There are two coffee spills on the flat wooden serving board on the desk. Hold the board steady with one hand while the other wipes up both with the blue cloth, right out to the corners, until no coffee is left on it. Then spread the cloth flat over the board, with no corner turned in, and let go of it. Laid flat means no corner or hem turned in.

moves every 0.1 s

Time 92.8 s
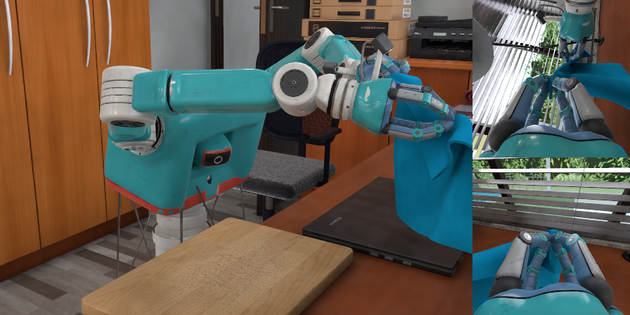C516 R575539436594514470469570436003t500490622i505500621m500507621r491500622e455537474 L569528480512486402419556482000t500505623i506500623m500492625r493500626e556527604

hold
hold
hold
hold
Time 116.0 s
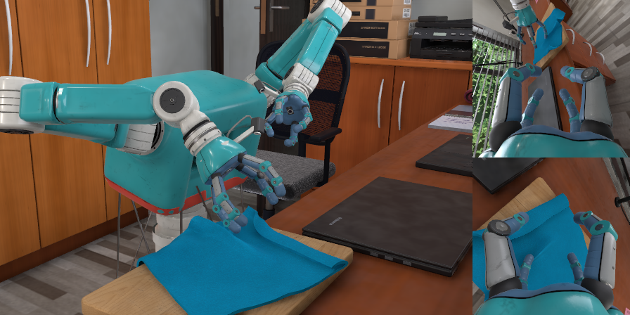C516 R511578450562571467453500412090t500448624i551500623m500552623r445500623e405542481 L526564533476538411409524535043t500529623i528500623m500472623r471500623e563505637

R517503478
R512501484
R507500491r501500500
R503500496r501500500
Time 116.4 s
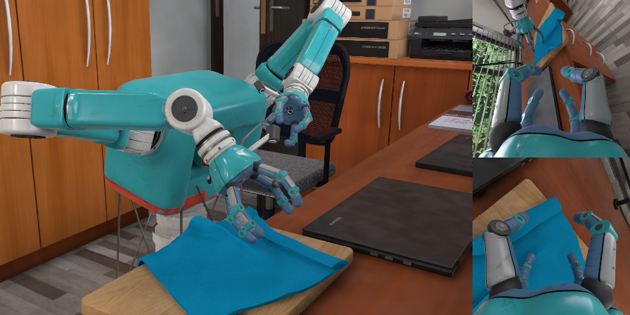C516 R516579444562571467453500412090t500448624i551500623m500552623r447500623e411543477 L526564533476538411409524535043t500529623i528500623m500472623r471500623e563505637

R500499499
hold
hold
R501501502
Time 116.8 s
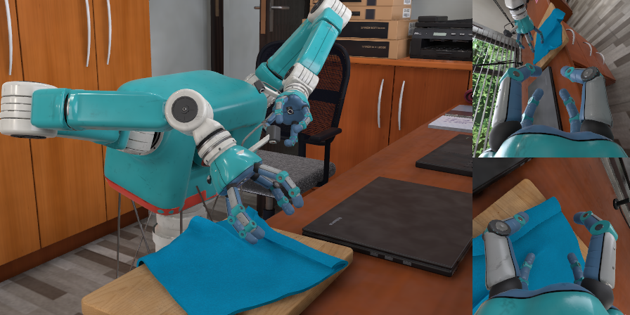C516 R516580444562571466453500412090t500448624i551500623m500552623r448500623e412544477 L526564533476538411409524535043t500529623i528500623m500472623r471500623e563505637

R504503503
R509504504
R514502505
R516500506
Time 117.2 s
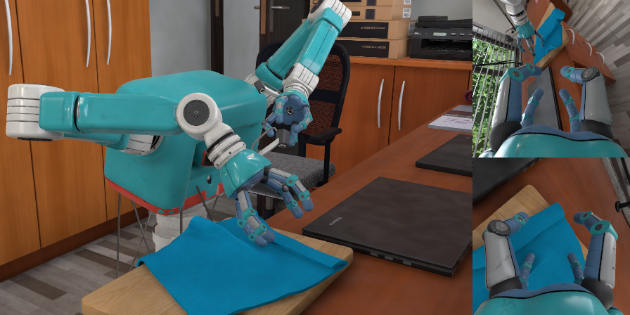C516 R521581445562571466453500412090t500448624i551500623m500552623r448500623e415544476 L526564533476538411409524535043t500529623i528500623m500472623r471500623e563505637

R516499506
R516498506
R516499506
R516499505
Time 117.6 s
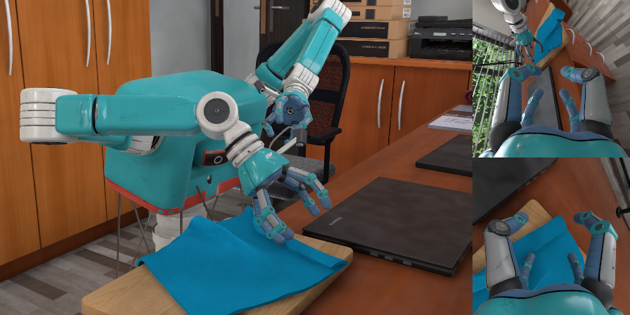C516 R527582448562571466453499412090t500448624i551500623m500552623r448500623e421545473 L526564533476538411409524535043t500529623i528500623m500472623r471500623e563505637

R516498505
R516498506
R516498506e516498497
R516498506
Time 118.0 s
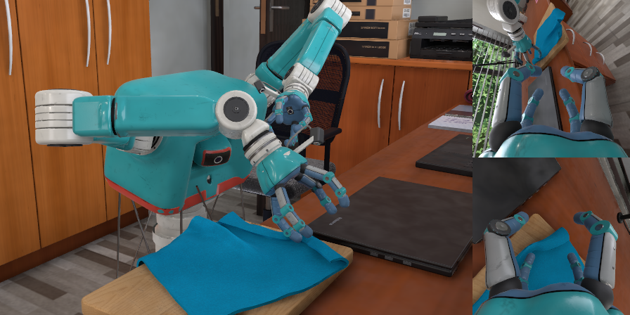C516 R535581450562571466453499412090t500448624i551500623m500552623r448500623e428546471 L526564533476538411409524535043t500529623i528500623m500472623r471500623e563505637

R516498506
R516500506
R515499505
R512498504
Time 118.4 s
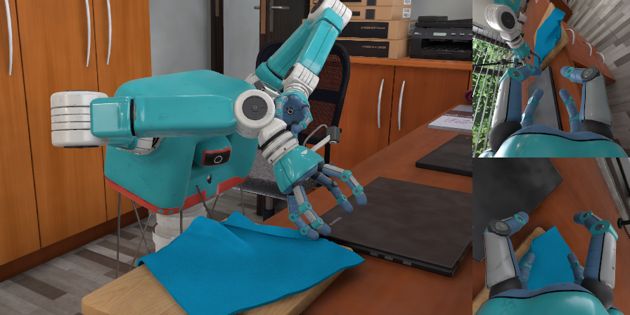C516 R542582453562571466453499412090t500448624i551500623m500552623r448500623e435546470 L526564533476538411409524535043t500529623i528500623m500472623r471500623e563505637

R509498503
R505498502
hold
R499499501
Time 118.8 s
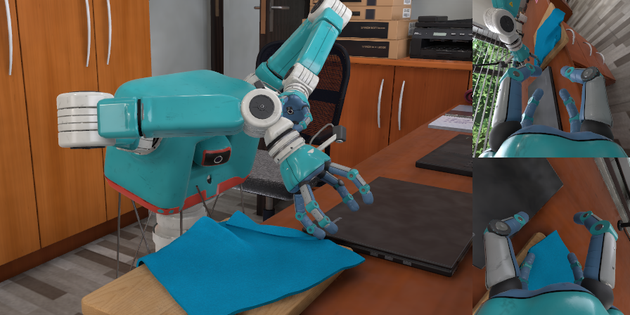C516 R544581453562570466453499412090t500448624i551500623m500552623r448500623e438546470 L526564533476538411409524535043t500529623i528500623m500472623r471500623e563505637

hold
R499497501
R497489502
R492481503
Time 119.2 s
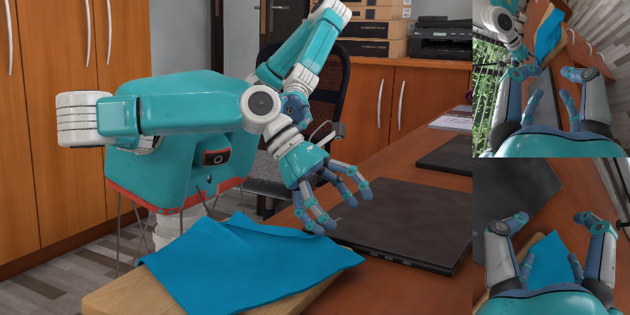C516 R543579454562571466453499412090t500448624i551500623m500552623r448500623e437546470 L526564533476538411409524535043t500529623i528500623m500472623r471500623e563505637

R479479503
R466483503
R457490503
R454496502
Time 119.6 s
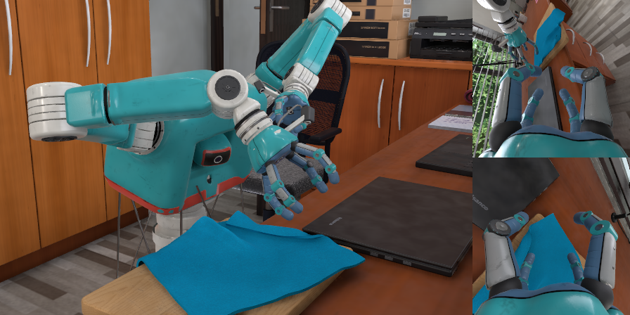C516 R528574454563570466453499412090t500448624i551500623m500552623r448500623e425543473 L526564533476538411409524535043t500529623i528500623m500472623r471500623e563505637

R453499501
R454501501
R463509502
R475517503
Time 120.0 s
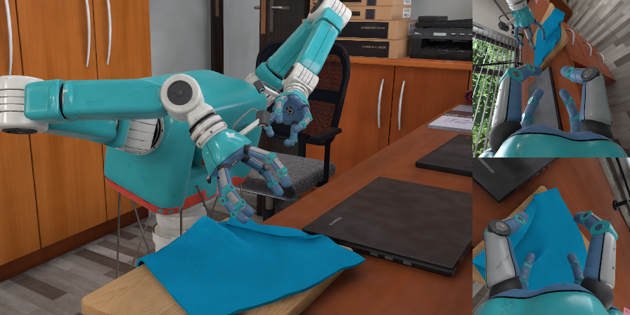C516 R511577455563570466453500412090t500448624i551500623m500552623r448500623e406542480 L526564533476538411409524535043t500529623i528500623m500472623r471500623e563505637

R487517503
R494511503
R500505505
R503502507
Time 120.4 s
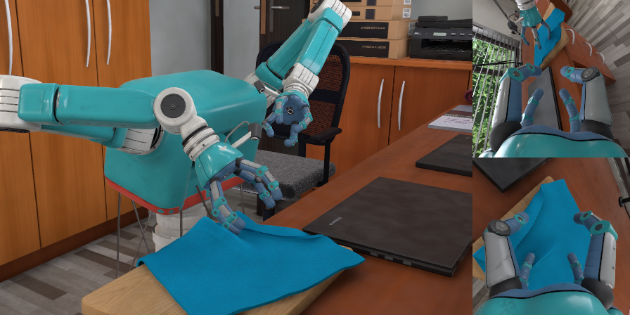C516 R509581456563570466453500412090t500448624i551500623m500552623r448500623e403542482 L526564533476538411409524535043t500529623i528500623m500472623r471500623e563505637

R506500511
R508500515
R509499516
R509499516
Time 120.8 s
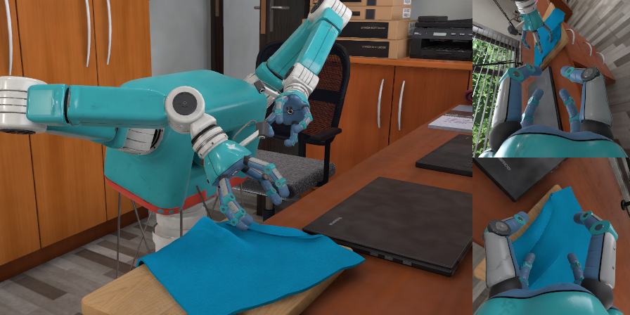C516 R512582462562571466453500412090t500448624i551500623m500552623r448500623e406542480 L526564533476538411409524535043t500529623i528500623m500472623r471500623e563505637

R509498516
R510498517
R510498517
R509499516
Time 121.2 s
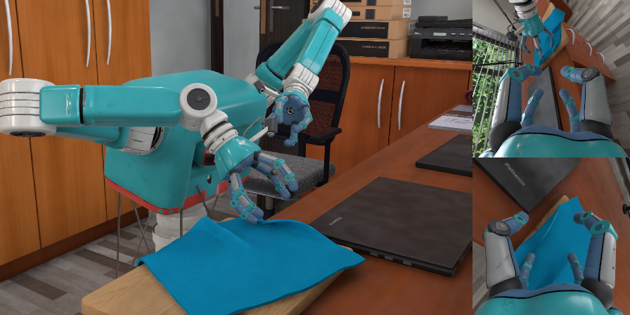C516 R516582469562571466453500412090t500448624i551500623m500552623r448500623e411543478 L526564533476538411409524535043t500529623i528500623m500472623r471500623e563505637

R509499516
R509498516
R507499513
R505499509
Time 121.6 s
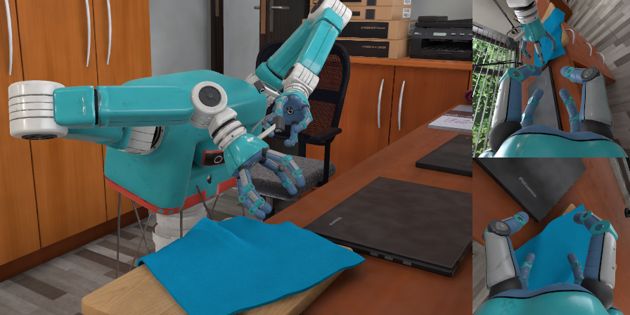C516 R520582475562571466453499412090t500448624i551500623m500552623r448500623e416543475 L526564533476538411409524535043t500529623i528500623m500472623r471500623e563505637

R502498505
hold
hold
hold
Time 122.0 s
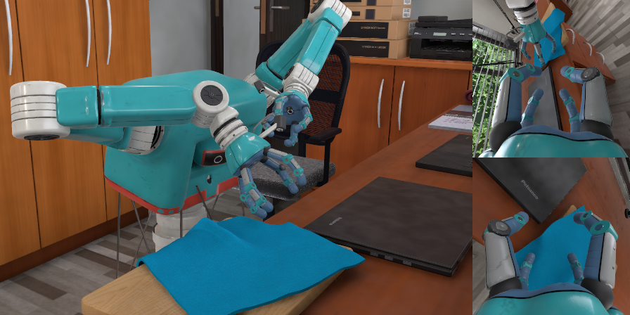C516 R520582476562570466453499412090t500448624i551500623m500552623r448500623e417543475 L526564533476538411409524535043t500529623i528500623m500472623r471500623e563505637

R500488499500501500500
R498476496500503500500
R490471485500504500500
R480473474500505500500
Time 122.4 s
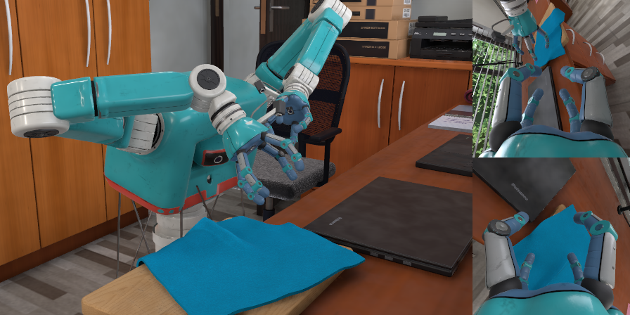C516 R518573471561571464449499414090t500448624i551500623m500552623r448500623e416542476 L526564533476538411409524535043t500529623i528500623m500472623r471500623e563505637

R471482465500505500500
R466493462500505500500
R464499460500505500500e470501517
R464500459500506500500e474503515
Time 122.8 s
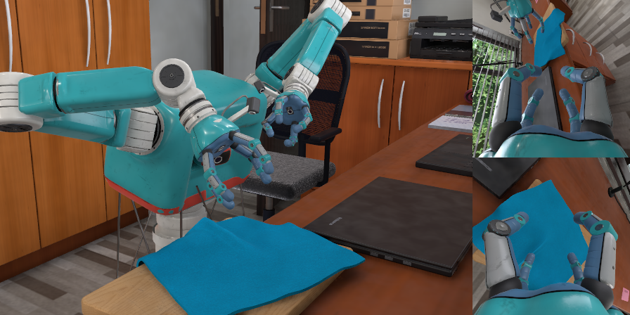C516 R504570454558571459443500418090t500448624i551500623m500552623r448500623e403541482 L526564533476538411409524535043t500529623i528500623m500472623r471500623e563505637

R465499460500506500500
R464500460500506500500
R464505461500505500500
R466510462500505500500
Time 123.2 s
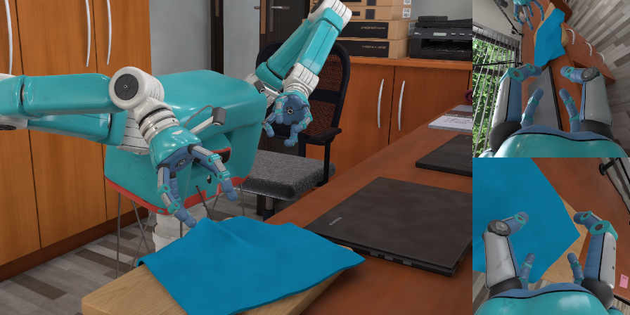C516 R491571438555571455437500423090t500448624i551500623m500552623r448500623e394542488 L526564533476538411409524535043t500529623i528500623m500472623r471500623e563505637

R472517468499505500500
R478521476499504500500
R485518484500503500500
R491511491500502500500
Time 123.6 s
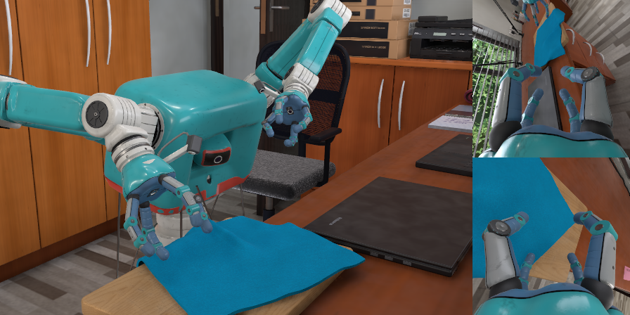C516 R481580426552571452432500427090t500448624i551500623m500552623r448500623e392542490 L526564533476538411409524535043t500529623i528500623m500472623r471500623e563505637

R496504497
hold
hold
R500500500
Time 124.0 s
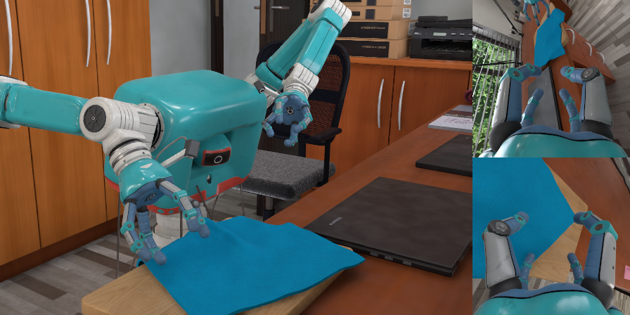C516 R481581426552571452432500427090t500448624i551500623m500552623r448500623e391542490 L526564533476538411409524535043t500529623i528500623m500472623r471500623e563505637

R500503500500501500500
R500506500
R500505501
R499502500
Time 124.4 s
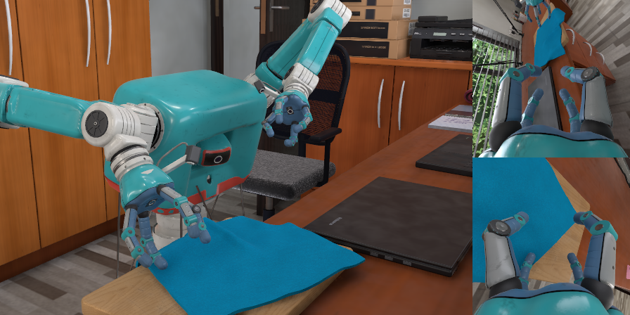C516 R481583426551571451431500427090t500448624i551500623m500552623r449500623e392542490 L526564533476538411409524535043t500529623i528500623m500472623r471500623e563505637

R498501498
R498501495500498500500
R498500490500496500500r498500500
R497500485500495500500r497500500
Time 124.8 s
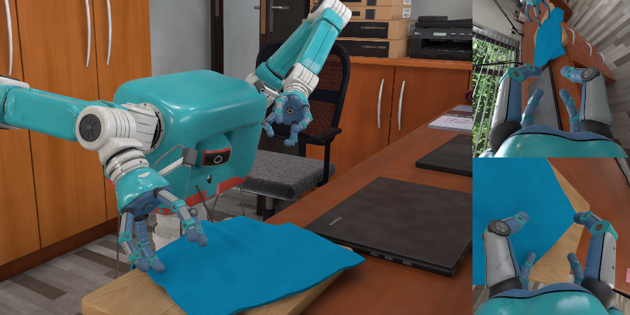C516 R480584423553571453434500425090t500448623i551500623m500552623r451500623e392542490 L526564533476538411409524535043t500529623i528500623m500472623r471500623e563505637

R496500482500494500500r496500500
R496500479500494500500r495500500
R496500478499493499500
R498500477499493499500r494500500
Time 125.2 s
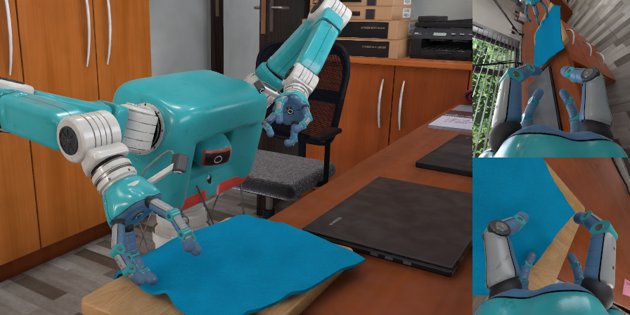C516 R479584414557571459441500419090t500448623i551500623m500552623r451500623e395543487 L526564533476538411409524535043t500529623i528500623m500472623r471500623e563505637

R500500477500493500500
R502501478500493500500r493500500
R503501480499493500500
R502501483499494500500r493500500
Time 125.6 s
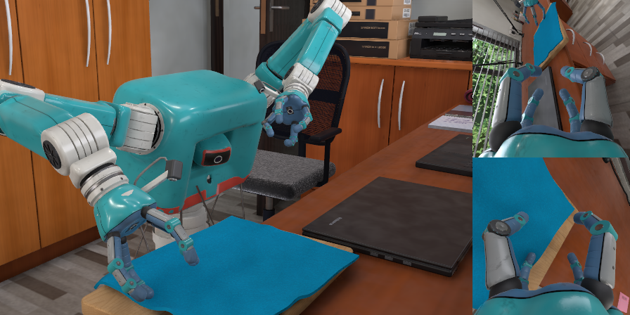C516 R480584406561571465450501414090t500448623i551500623m500552623r450500623e402544482 L526564533476538411409524535043t500529623i528500623m500472623r471500623e563505637

R501501487499496500500r493500500
R501501492r492500500
R500501496499499500500
R500501498
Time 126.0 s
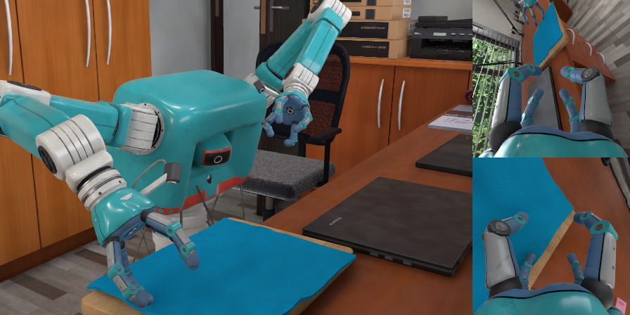C516 R481584403562571466452500412090t500448623i551500623m500552623r449500623e405544480 L526564533476538411409524535043t500529623i528500623m500472623r471500623e563505637

hold
Rr492500500
R499498500
R499489500499502499500
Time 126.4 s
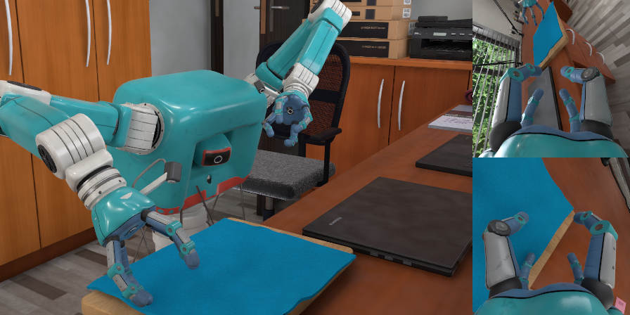C516 R481583403562571466452500412090t500448623i551500623m500552623r448500624e405544480 L526564533476538411409524535043t500529623i528500623m500472623r471500623e563505637

R496479501498505497500r492500499
R489466505497508496500r496500499
R480458508496510495500r504500500
R469462510495511494500r506500500
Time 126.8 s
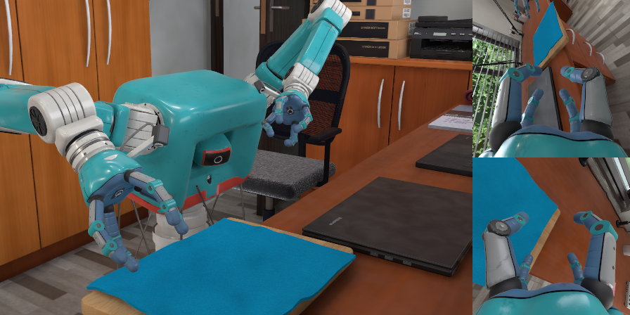C516 R475569405561565455441499419090t500448623i551500623m500552623r444500623e399543484 L526564533476538411409524535043t500529623i528500623m500472623r471500623e563505637

R460470512495510494500
R459477512496509495500r503500500
R464482511497508496500e475503524
R475488507498506497500
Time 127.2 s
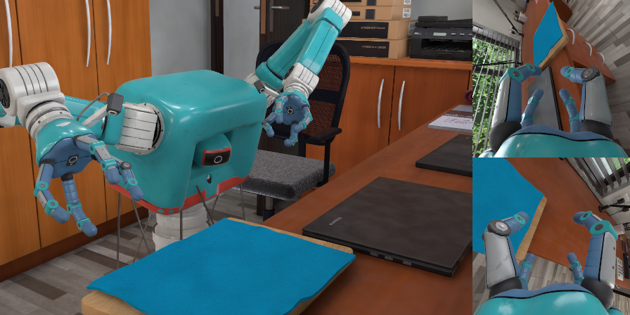C516 R460560408559559444432499427090t500448624i551500623m500552623r447500623e386543495 L526564533476538411409524535043t500529623i528500623m500472623r471500623e563505637

R484493504499504498500
R493496502
R497498501
hold
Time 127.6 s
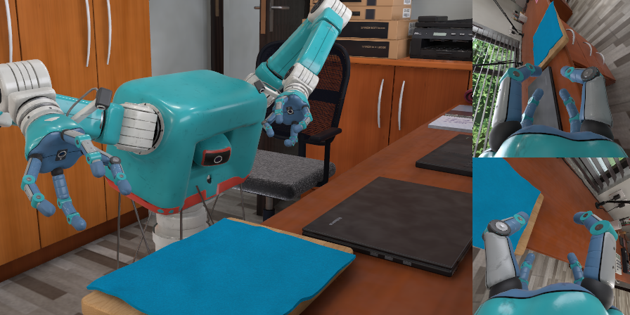C516 R456559409558557442429500429090t500448624i551500623m500552623r448500623e384543498 L526564533476538411409524535043t500529623i528500623m500472623r471500623e563505637

hold
hold
hold
hold
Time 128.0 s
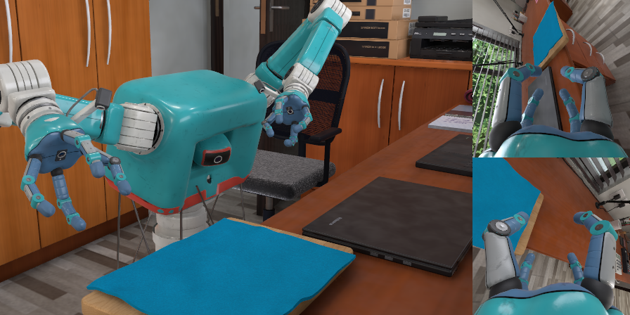C516 R456559409558557442429500429090t500448624i551500623m500552623r448500623e384543498 L526564533476538411409524535043t500529623i528500623m500472623r471500623e563505637

hold
hold
hold
hold
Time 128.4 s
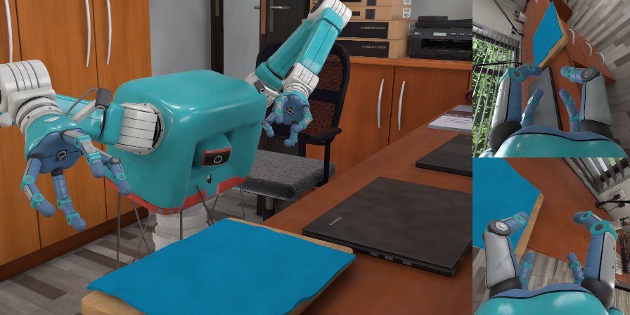C516 R456559409558557442429500429090t500448624i551500623m500552623r448500623e384543498 L526564533476538411409524535043t500529623i528500623m500472623r471500623e563505637

hold
hold
hold
hold
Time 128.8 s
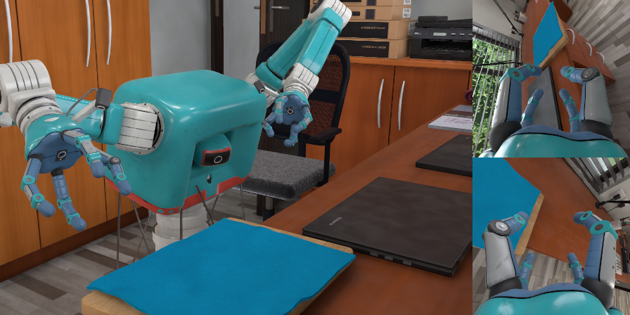C516 R456559409558557442429500429090t500448624i551500623m500552623r448500623e384543498 L526564533476538411409524535043t500529623i528500623m500472623r471500623e563505637

done
